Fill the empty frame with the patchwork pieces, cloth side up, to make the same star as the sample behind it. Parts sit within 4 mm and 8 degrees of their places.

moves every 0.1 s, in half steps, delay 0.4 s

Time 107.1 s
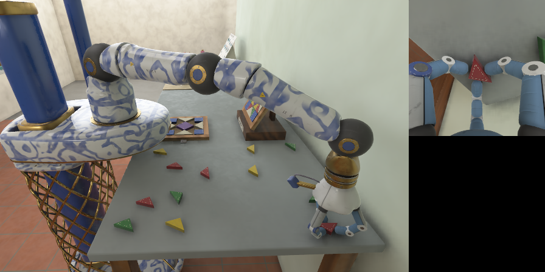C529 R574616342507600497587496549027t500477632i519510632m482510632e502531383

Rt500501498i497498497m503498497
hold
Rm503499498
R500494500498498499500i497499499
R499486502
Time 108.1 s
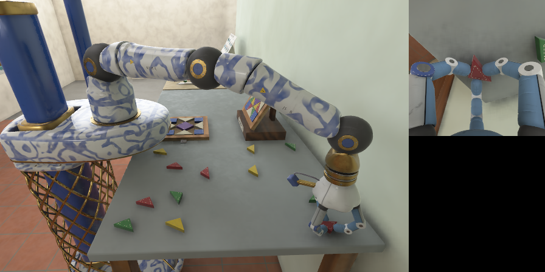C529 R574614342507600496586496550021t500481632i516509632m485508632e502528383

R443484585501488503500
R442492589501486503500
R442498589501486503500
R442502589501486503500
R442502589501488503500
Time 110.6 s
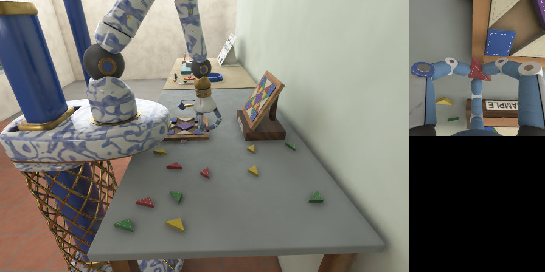C529 R501605457508600501541496591021t500481632i516508632m485508632e473465446

R460506580502486501500
R468510565500486500500
R478512545500490500500
R487510525502494501500
R494506511
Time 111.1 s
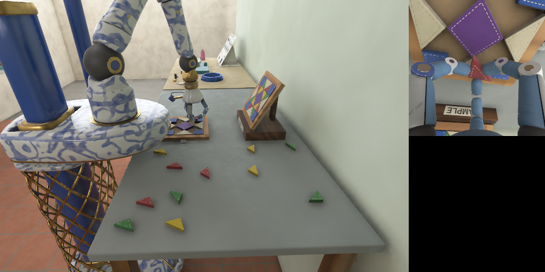C529 R488606483507600502530496595021t500481632i516508632m485508632e460467464

Rm501499499
hold
hold
R503502499499500493500
R503506499499502486500
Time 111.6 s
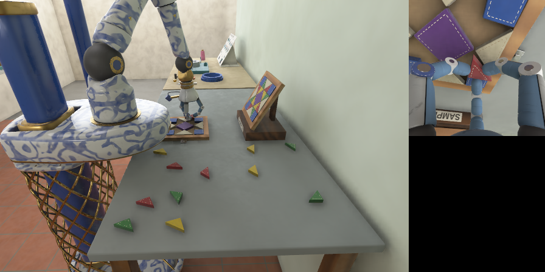C529 R483608492507600503524496597021t500481632i516508632m485508632e456470471

R502506501499504486500
R504506500499502486500
R504506500
R500506500
R500506500
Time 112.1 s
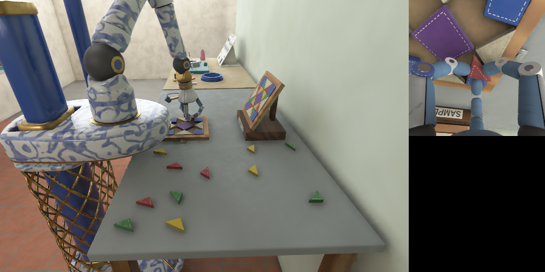C529 R484609492513599502524495597021t500481632i516508632m485508632e453470473

hold
hold
R500500500
hold
hold
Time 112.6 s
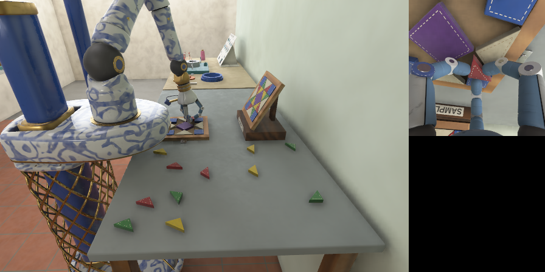C529 R485611492518598501525494597021t500481632i516508632m485508632e449472477

Rt500501499i499499500
Rm501500500
Rt500499500i501500500m499500500
Rt500498500i501501499m499501500
Rt500498500i502501499m498501500
Rt500497500i502502500m497502500
Ri503502500m496503500
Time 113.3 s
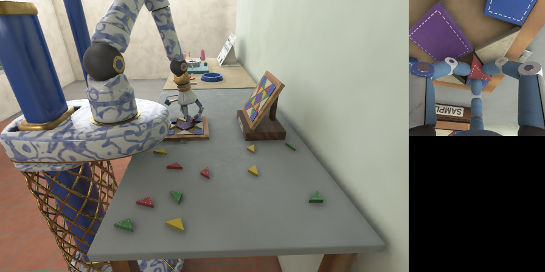C529 R484611492518598501525494597021t500481632i517508633m485508632e449472477

hold
Ri501501500
hold
R500498500
R500490500500502500500
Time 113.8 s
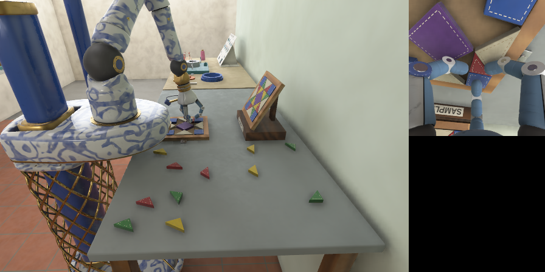C529 R484611492518598501525494597028t500477632i519510632m481510632e449472477

R502482496
R510476485502506501500
R522474471504510502500
R535482451505514503500
R543492432504516505500
R550498418504516505500
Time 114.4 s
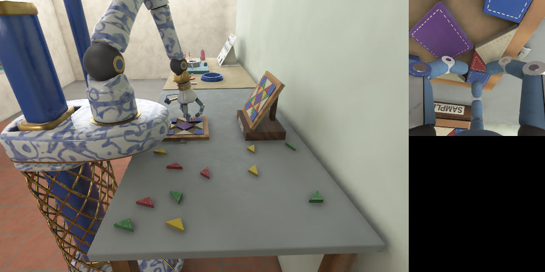C529 R485609492518598501525494597030t500477632i520511632m480511632e448471476

R551500407504516505500
R550500402504518505500
R546500400504518505500
R540498399503516504500
R539498396503518504500
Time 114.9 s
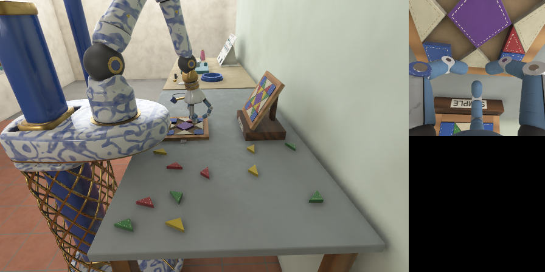C529 R495605477516599503538491592030t500477632i520511632m480511632e461466463

R536500397504518505500
R539502396504518505500
R548500401503518504500
R558500411502516505500
R578500435503516506500e527524462
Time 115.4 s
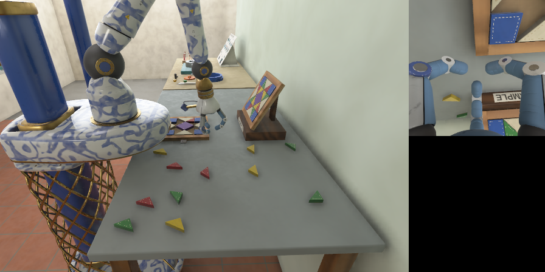C529 R507605450512599505553489584030t500477632i520511632m480511632e476465438

R596500456503518504500e533530484
R603500480503518504500e538536500
R607498495503518504500
R607498507503518504500
R606500513503516504500
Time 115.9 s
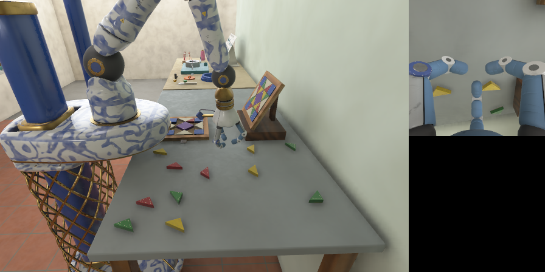C529 R523605425508599507566489574030t500477632i520511632m480511632e483469418

R608500514503516504500
R609500517503518504500
R608500523501518503500
R604500530502516501500
R585500536504516502500
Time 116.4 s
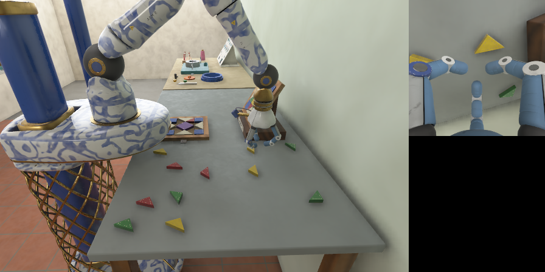C529 R552605424504600509578491562030t500477632i520511632m480511632e495482420

R564502538504516502500
R542506531502514501500
R525508522500508500500
R511504510500504500500
hold
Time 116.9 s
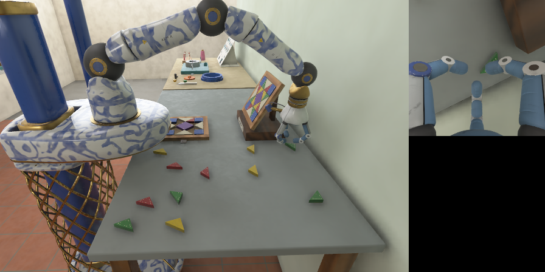C529 R579605432500599511587495548030t500477632i520511632m480511632e507505425

R500500500
R500500500501500498500
hold
hold
R500516500
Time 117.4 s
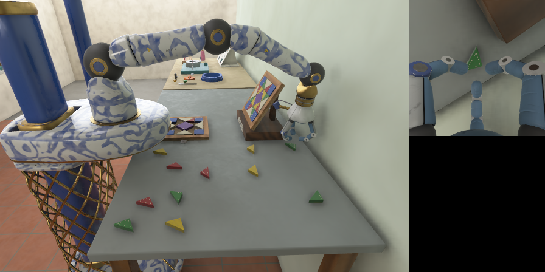C529 R585606437499599511591496542030t500477632i520511632m480511632e509515427

R500532500500498500500
R500536500
R500532500
R500526500
R500516500
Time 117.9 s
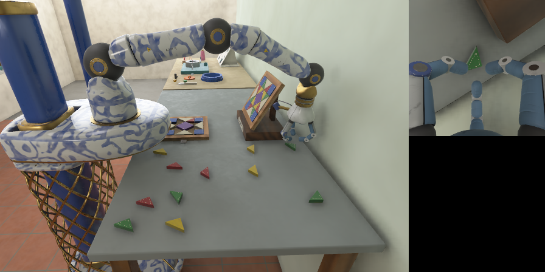C529 R585608437500599511591495542030t500477632i520511632m480511632e509516427

R500508500
hold
hold
Rt500503500i498499500m502499500
Rt500506500i496498500m504498500
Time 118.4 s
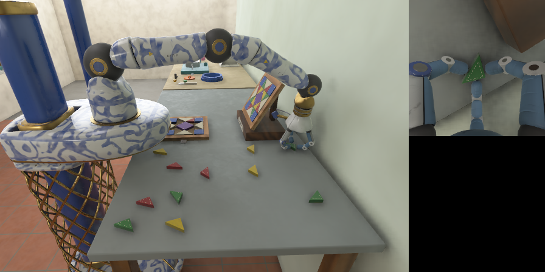C529 R585616437500599511590495542030t500477632i520511632m480511632e510521427

hold
Rt500504500i496498500m504498500
Rt500498500i500500501m504498500
Rt500500499i498499499m502499499
R500498500i497498498m502498498
R500494500t500503499
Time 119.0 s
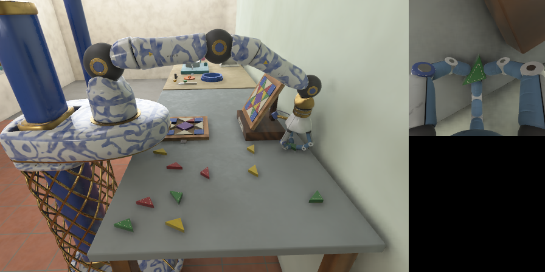C529 R585616437500599511590495542023t500481632i517510632m483510632e510522427

R496486498500496500500
R488476489500488500500
R475468475498478499500m502499499
R455464465496468498500
R437464460496464498500
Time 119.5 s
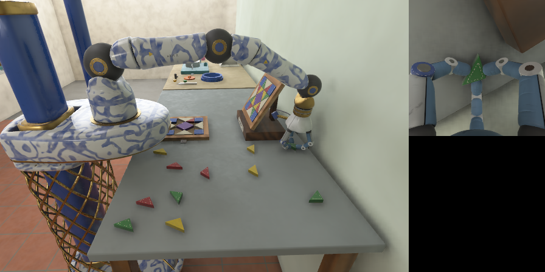C529 R585615437500599511590495542021t500481632i516509632m484509632e510521427

R418470466498462499500
R405480475497462501500i498498499
R398490482497462501500m503499499
R397498484497462501500
R399500485496462503500
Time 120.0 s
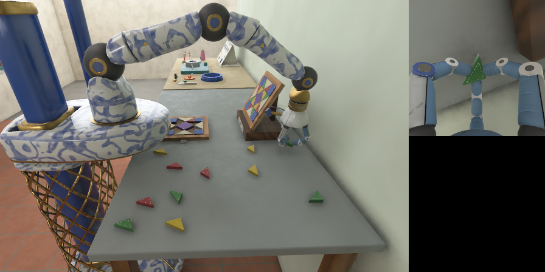C529 R576607430500600510578494562021t500481632i516509632m484509632e506503423

R398500487496460503500
R397500493499460502500
R398500500499462502500e464458499
R401500516498462504500
R407500535498462504500
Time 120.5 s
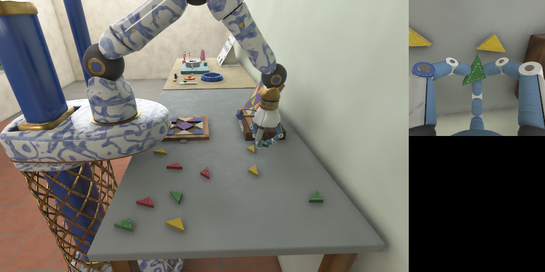C529 R549605424498600506551496586021t500481632i516509632m484509632e495482418

R419500555498462504500
R435500572498462504500
R451500587499462502500i497497498m502498499
R463498596501462503500
R466498598500462504500
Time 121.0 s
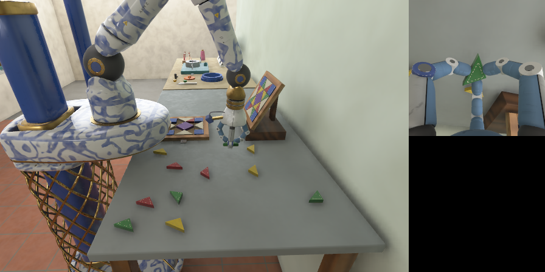C529 R521605426495600504515497599021t500481632i517509632m484509633e485471419

R469500597501462503500
R466500598501462503500
R462500598501462503500
R458500596501462503500
R457500590501462503500
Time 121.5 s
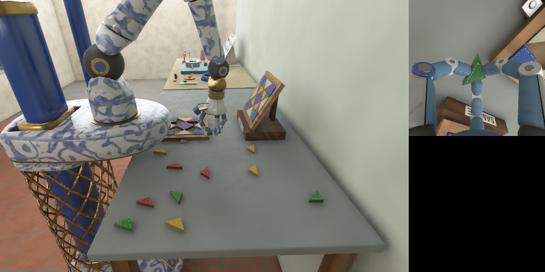C529 R507605450493600500479498598021t500481632i516509632m484509633e482468433

R458506575503462504500
R465510561503464504500
R476512541501472503500
R487510525501482503500
R494506511
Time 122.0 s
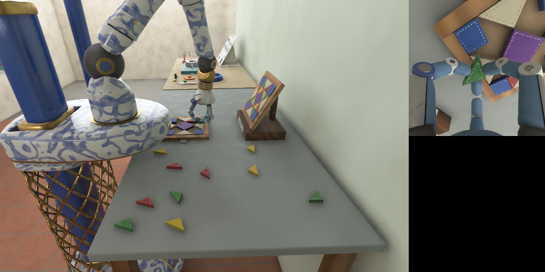C529 R496605476491600497445497583021t500481632i516509632m484509633e478470448

hold
hold
hold
R500508500501504503500
R500516500500508504500
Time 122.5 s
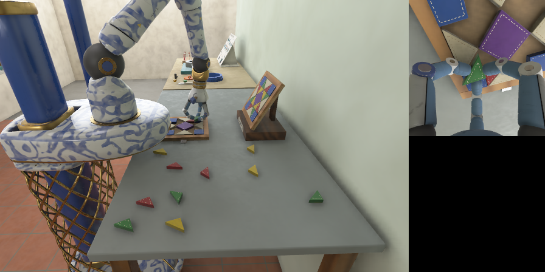C529 R490607486489599495428495569021t500481632i516509632m484509633e479474454

R500516500499506502500i497498498m501497498
R500510500
R500504500
R501502498
hold
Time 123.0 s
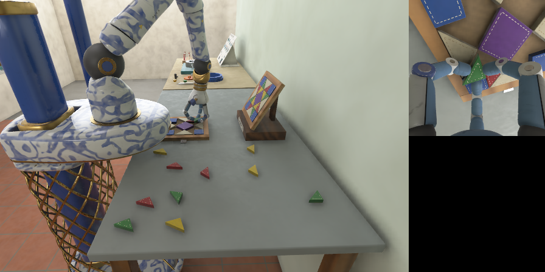C529 R490610486487599496430494572021t500481632i516509632m484509633e481475454

R500500500
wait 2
Rt500501500i498498499m502499500
Ri499499500m501500500
Rt500499500i501500500m499500500
Ri501501500m499501500
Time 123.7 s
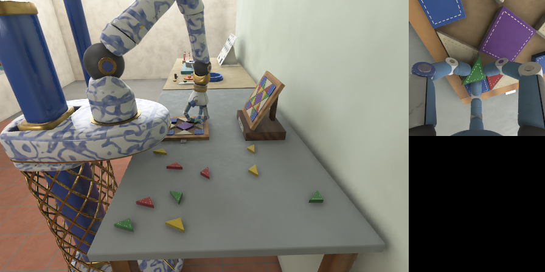C529 R490611486487599496431494572021t500481632i516509632m483508632e481476455

Rt500498499i502501499m498501499
Rt500497500i503502500m497501500
Rt500497500i503502500m497502500
hold
Rm499502500
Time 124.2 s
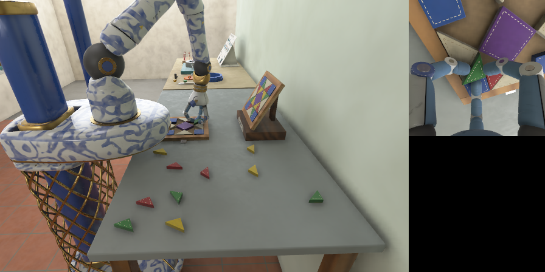C529 R490611486487599496431494572023t500480633i517509632m483509633e481476455

hold
R500498500
R500492500
R502482496500502500500e488486496
R507474483500506500500
R512474468498512499500
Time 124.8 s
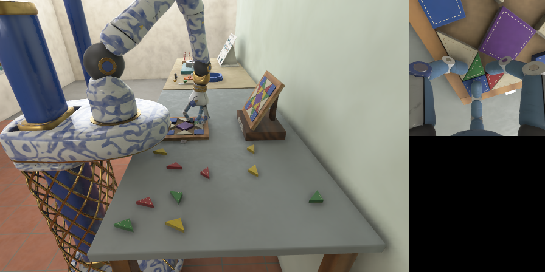C529 R490611486487599496431494572030t500477632i520511632m480512633e481476455

R523482449499516497500
R530490430499518497500
R536496415497518496500
R539498405497518496500
R540500403499520497500
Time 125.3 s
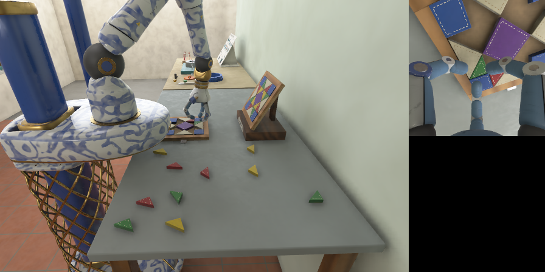C529 R492606481488599496435495576031t500477632i520511632m480512633e479472452

R541500402499520497500
R541500402497518496500
R541500406497518496500
R543500405497520496500
R547500407497520496500
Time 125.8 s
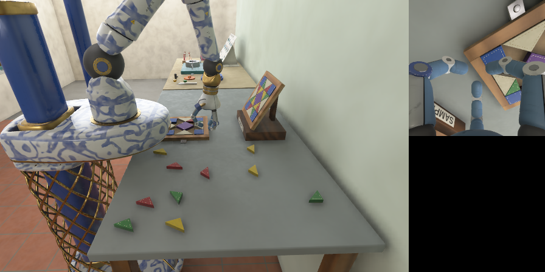C529 R503605457490599498450497587031t500477632i520511632m480512633e481469438

R555498414499518497500
R563498420499518497500
R572500425497518496500
R575500427497518496500e520526470
R575500427499520497500e520530470
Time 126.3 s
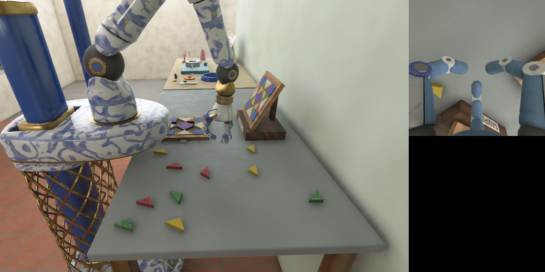C529 R516605431493600498467499594031t500477632i520511632m480512633e484470423

R574500428499520497500
R574500428498518495500
R573500426498518495500
R572500427500518496500
R572500427500520496500
